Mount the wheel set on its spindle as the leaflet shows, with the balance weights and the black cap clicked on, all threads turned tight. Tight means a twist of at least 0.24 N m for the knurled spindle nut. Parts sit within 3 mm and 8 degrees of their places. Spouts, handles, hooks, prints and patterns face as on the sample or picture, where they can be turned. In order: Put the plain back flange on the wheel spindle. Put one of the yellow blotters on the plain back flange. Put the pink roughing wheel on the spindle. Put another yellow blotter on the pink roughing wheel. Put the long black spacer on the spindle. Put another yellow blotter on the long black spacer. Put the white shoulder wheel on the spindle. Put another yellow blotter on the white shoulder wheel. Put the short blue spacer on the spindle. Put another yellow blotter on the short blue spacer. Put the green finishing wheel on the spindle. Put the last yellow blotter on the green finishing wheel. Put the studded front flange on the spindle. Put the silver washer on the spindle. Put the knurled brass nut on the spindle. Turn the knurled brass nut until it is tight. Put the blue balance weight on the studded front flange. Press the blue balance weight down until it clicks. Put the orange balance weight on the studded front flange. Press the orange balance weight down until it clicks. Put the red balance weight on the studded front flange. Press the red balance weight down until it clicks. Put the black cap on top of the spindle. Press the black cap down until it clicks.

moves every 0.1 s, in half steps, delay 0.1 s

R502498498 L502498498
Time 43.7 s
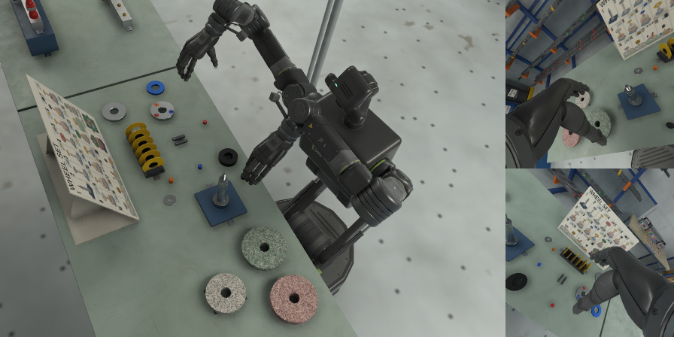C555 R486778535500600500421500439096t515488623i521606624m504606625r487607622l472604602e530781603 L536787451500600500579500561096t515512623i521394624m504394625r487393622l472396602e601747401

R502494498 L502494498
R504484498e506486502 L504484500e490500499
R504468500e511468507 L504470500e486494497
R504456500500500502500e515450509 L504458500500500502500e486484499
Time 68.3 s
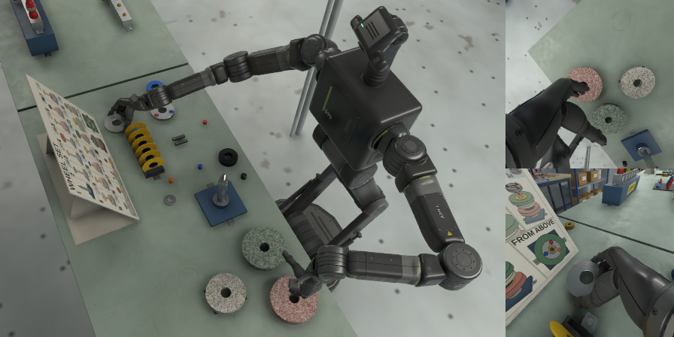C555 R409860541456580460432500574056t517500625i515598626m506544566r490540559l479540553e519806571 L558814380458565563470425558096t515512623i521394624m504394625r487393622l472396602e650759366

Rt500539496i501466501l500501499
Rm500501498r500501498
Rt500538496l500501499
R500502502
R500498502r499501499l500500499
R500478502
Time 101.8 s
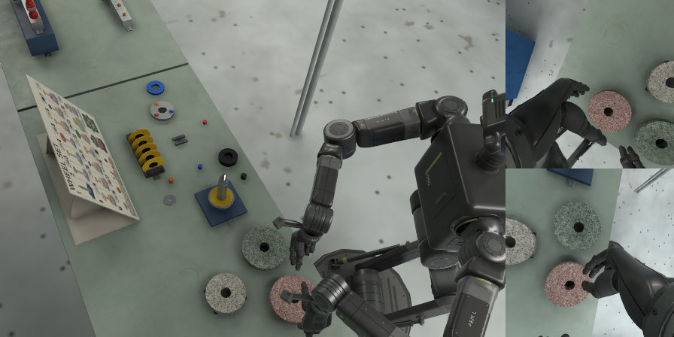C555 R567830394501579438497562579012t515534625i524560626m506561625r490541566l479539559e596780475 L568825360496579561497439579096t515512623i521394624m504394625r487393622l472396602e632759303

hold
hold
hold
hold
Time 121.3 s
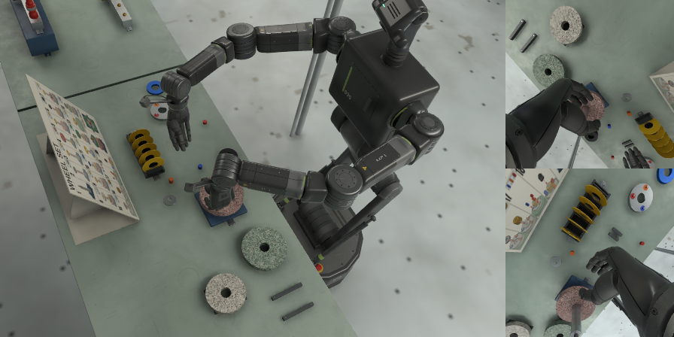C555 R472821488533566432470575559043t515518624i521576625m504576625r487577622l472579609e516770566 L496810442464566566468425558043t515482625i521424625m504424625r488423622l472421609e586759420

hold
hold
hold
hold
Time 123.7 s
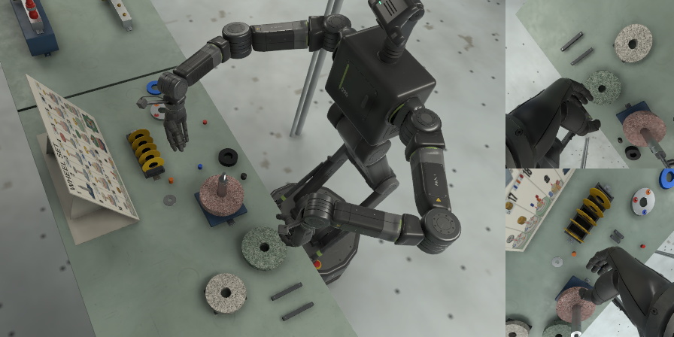C555 R471820487534566433469575558043t515518624i521576625m504576625r487577622l472579609e515770566 L559813413457565562468425557043t515482625i521424625m504424625r488423622l472421609e653760391

L587502463500500500500
L569500472
L548500482
L525498492500500500500
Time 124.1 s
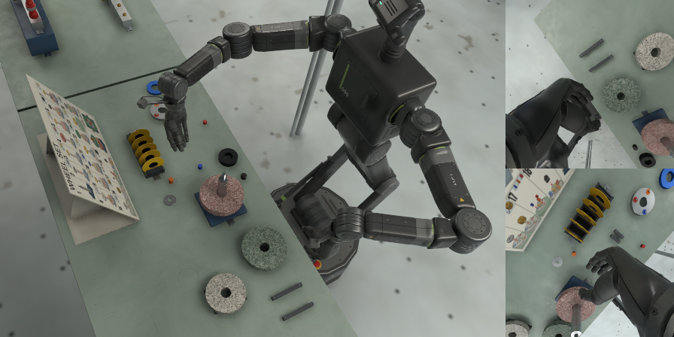C555 R472820487534566433469575558043t515518624i521576625m504576625r487577622l472579609e515770565 L575814406457565562468424557043t515482625i521424625m504424625r488423622l472421609e668760393

hold
hold
hold
hold
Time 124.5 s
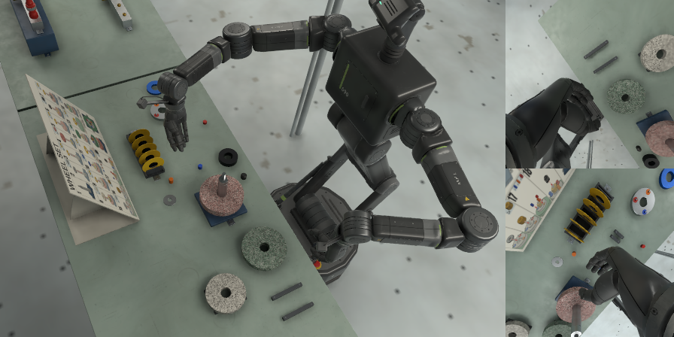C555 R471821487534566433469575558043t515518624i521576625m504576625r487577622l472579609e515770565 L577814405457565562468424557043t515482625i521424625m504424625r488423622l472421609e669760393

L502498504
hold
L500498504
hold
hold
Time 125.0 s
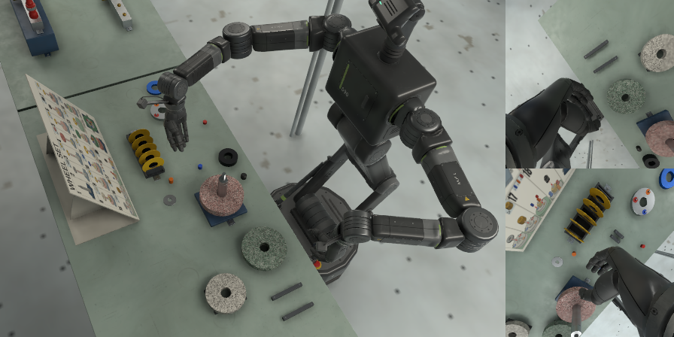C555 R471820487534566433469575558043t515518624i521576625m504576625r487577622l472579609e515770565 L577814405457565562468424557043t515482625i521424625m504424625r488423622l472421609e669760393

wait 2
Rt500496500i500504501m500502500r500499500
Rt500488501i501514502m500510501r500488496l501494499
Rt500478500i502522500m501520501r502467476l504477491
Rt501475499i502520499m502525500r502466456l507462472
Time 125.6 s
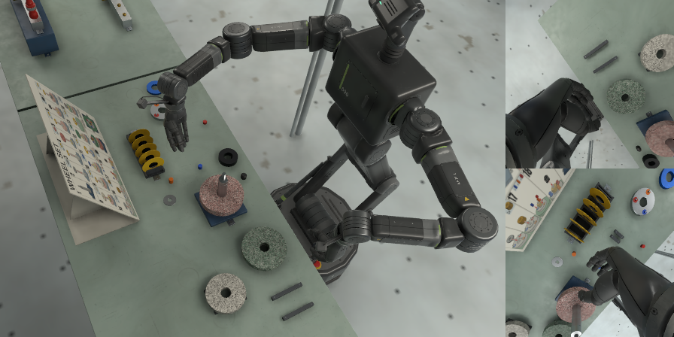C555 R471820487534566433469575558068t514506625i522591627m504587627r487560614l474568607e515770565 L577814405457565562468424557043t515482625i521424625m504424625r488423622l472421609e669760393

Rt501482497i501515497m502520498r503480454l505470457
Rt500491498r502496471l503487463
Rr500500489l501498482
Rm500501500r500501497l501500496
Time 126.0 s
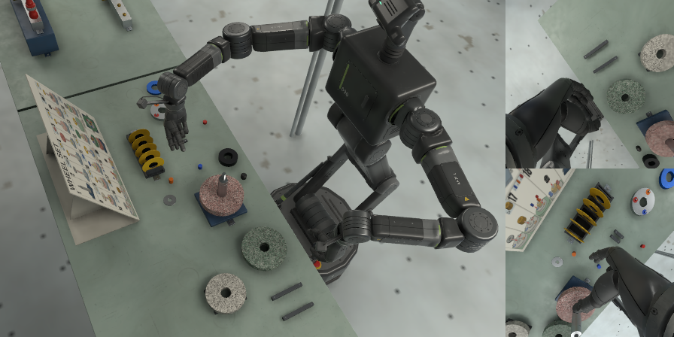C555 R471820487534566433469575558096t515488623i523605624m506606625r491540568l479538563e515770565 L577814405457565562468424557043t515482625i521424625m504424625r488423622l472421609e669760393

Rr500500498l501500498
R500498504t500506501i500496501m500497500l500501497
R493498509504500504500t500513501i500489501m500491500r500500499
R484498519509502509500t500517501i500485501m500487500
R473498530515504517500t500514500i500487500m500487500
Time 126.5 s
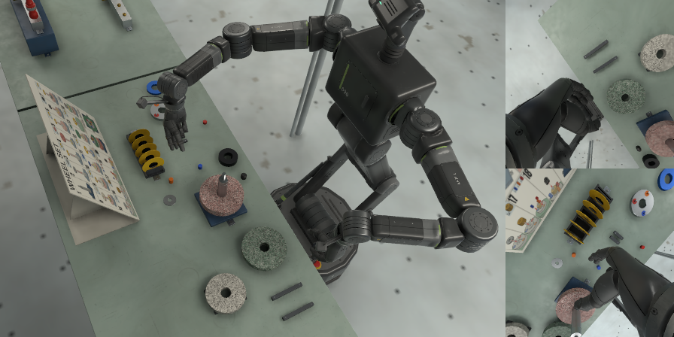C555 R470821488532568434468573560081t515500624i523594625m506598625r490540566l479539560e515770565 L577814405457565562468424557043t515482625i521424625m504424625r488423622l472421609e669760393

R465498537518504522500t500514500i500488500m500487500
R458498543522504526500t500513500i500488500m500488500
R456498547524506528500t500513500i500488500m500488500
R454500548526506528500t500510500i500488500m500488500
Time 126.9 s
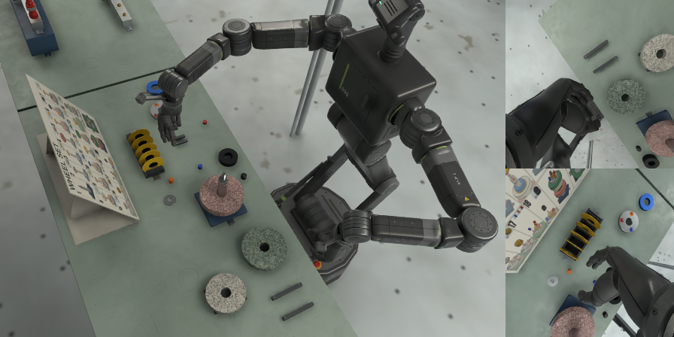C555 R461821496517581444459557571048t515517624i523579625m506582625r490540566l479539560e514767567 L577814405457565562468424557043t515482625i521424625m504424625r488423622l472421609e669760393

R454500546526506528500t500509500i500488500m500488500
R454502546526506528500t500508500i500488500m500488500
R454502546524506528500t500508500i500495500m500489500e500488500
R454502548526506530500t500502500i500496500m500495500
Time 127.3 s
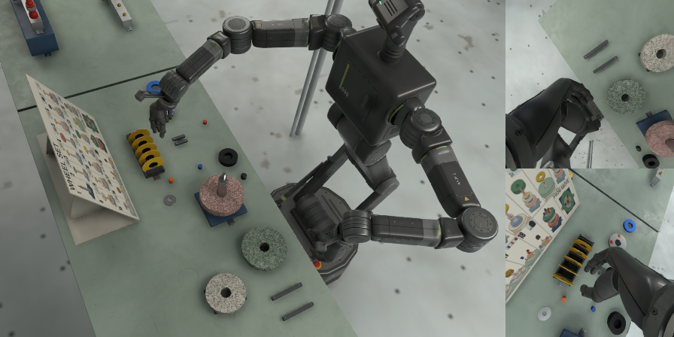C555 R451822506499591459453536580023t515527624i523565626m506567625r490540566l479539560e514765567 L577814405457565562468424557043t515482625i521424625m504424625r488423622l472421609e669760393

R454500548526506530500t500502500m500497500
R456502547526506528500t501501500
R456504545524506528500t500499500
R461516539522506524500t500501500i500499500
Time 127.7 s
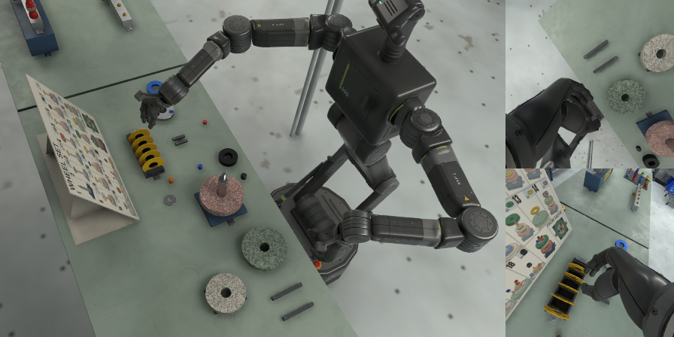C555 R441823515479595475451512587020t515529624i523563626m506564625r490540566l479539560e514765566 L577814405457565562468424557043t515482625i521424625m504424625r488423622l472421609e669759393

R469534532516504519500t500505499i500497499m500497499r500500499l500500499
R482542523511502513500t501500500i501500500m501500500r499500500l500500499
R493540511t500500501i500501500l501500500
R500524504t500499501m500501501r500500501l500500501
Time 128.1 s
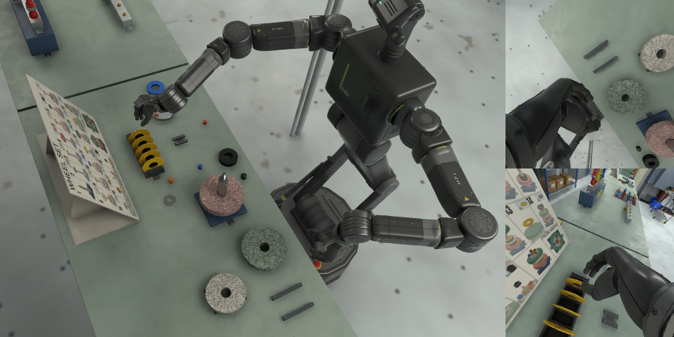C555 R436830520470594484453500588018t515530624i524562625m507563625r490540566l479539559e515769563 L577814405457565562468424557043t515482625i521424625m504424625r488423622l472421609e669759393

R502510502i500501500
R502500502
hold
hold
hold
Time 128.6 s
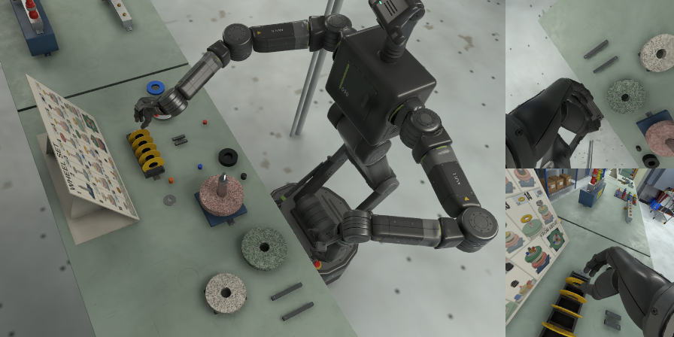C555 R436832520470594484453500588018t515530625i524563625m506563626r490540566l478539560e515770563 L577814405457565562468424557043t515482625i521424625m504424625r488423622l472421609e669759393

hold
R500498504
hold
R500498504
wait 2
R502514504
R502530506e501510490
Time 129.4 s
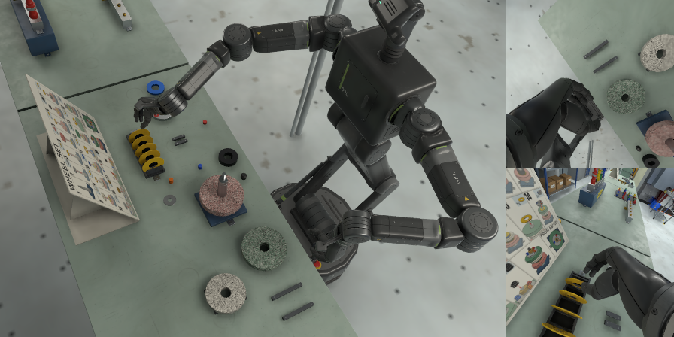C555 R436833520470594484453500588018t515530625i524563625m506563626r490540566l478539560e515770563 L577814405457565562468424557043t515482625i521424625m504424625r488423622l472421609e669759393

R502540506500502500500
R500536504
R502532502
R502526502
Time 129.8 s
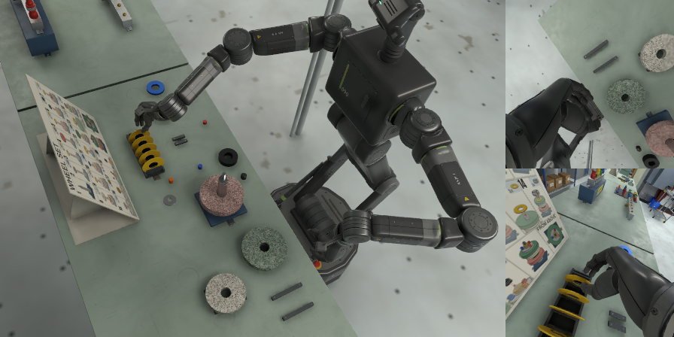C555 R436840521470594484453500588018t515530625i524563625m506563626r490540566l478539560e516774560 L577814405457565562468424557043t515482625i521424625m504424625r488423622l472421609e669760393

R500514502
hold
hold
hold
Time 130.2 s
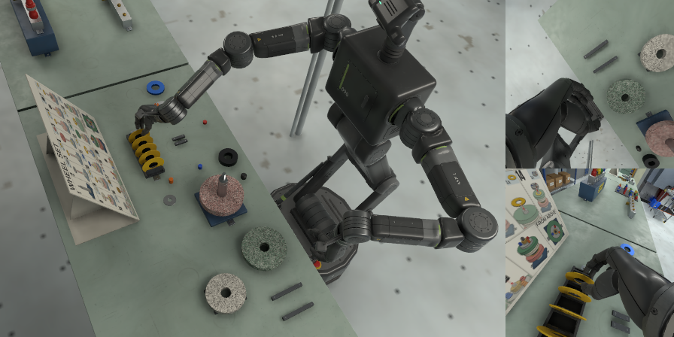C555 R436842520470594484453500588018t515530625i524563625m506563626r490540566l478539560e516775559 L577814405457565562468424557043t515482625i521424625m504424625r488423622l472421609e669760393

R502498504t500506500i500495500m500494500
hold
Rt500506500i500495500m500494500
R502498502t500506500i500495500m500494500
Rt500506500i500495500m500494500
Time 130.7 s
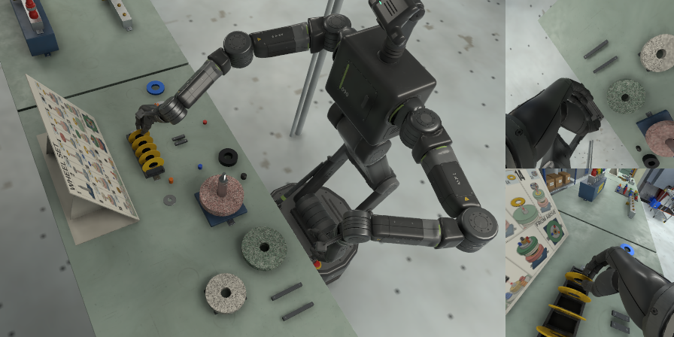C555 R436842521470594484453500588004t515537625i524557626m506556626r490540566l478539560e516775560 L577814405457565562468424557043t515482625i521424625m504424625r488423622l472421609e669760393

Rt500506500i500494500m500495500
Rt500503499i500497500m500498499
Rt500507498i499498499m500496498r500500499l501500499
Rt501511496i499497498m499495497r500500497l501500497
